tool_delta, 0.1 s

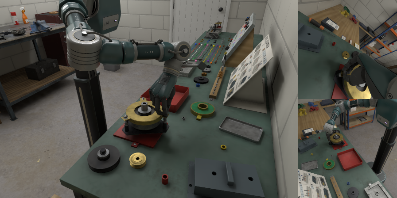R 51 414 610, 0 100 1, -59 0 -81, 4, tips 13 36 124, 25 56 126, 6 56 125, -10 40 62, -21 39 56. Base. Camera 534, -1 51 86, 100 2 0

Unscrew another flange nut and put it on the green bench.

R500500500500500484496t504515495i497492497m500493497r500500497l500500498 B500500500
